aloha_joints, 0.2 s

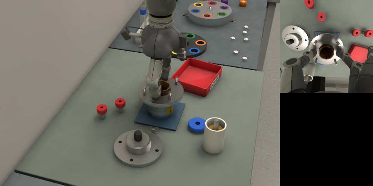R joints -12 19 -27 109 -6 64 52, 546 -95 112, 0 0 -100, 0 -100 0, 62, tips 0 -44 176, 30 124 157, 0 42 178, -30 125 157. Torso joints 666. Camera 325 706 711, 26 -75 -61, -95 -31 -2
[-0.211, 0.338, -0.478, 1.895, -0.113, 1.116, 0.915, 0.41, 0.000, -0.044, 0.176, 0.030, 0.124, 0.157, 0.000, 0.042, 0.178, -0.030, 0.125, 0.157, 0.666]

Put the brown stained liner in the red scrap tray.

[-0.211, 0.340, -0.477, 1.896, -0.111, 1.113, 0.916, 0.35, 0.000, -0.039, 0.176, 0.030, 0.124, 0.157, 0.000, 0.037, 0.178, -0.030, 0.125, 0.157, 0.666]
